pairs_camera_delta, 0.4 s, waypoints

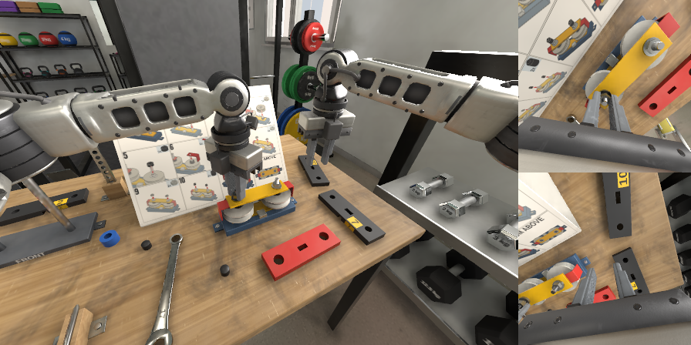R 150 -33 485, 0 81 58, 98 -10 15, 30. L -51 43 424, 0 81 58, 79 36 -50, 16. Base. Head 0 36. Camera 379, 0 -81 -58

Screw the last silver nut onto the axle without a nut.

R: position x=+0 y=+0 z=+0 | L: position x=+0 y=+0 z=+0 rotation rx=+0.0 ry=+43.9 rz=+31.5 grip=-16 | base forward=+0 left=+0 turn_left=+0.0 | head pan=+0.1 tilt=-0.1
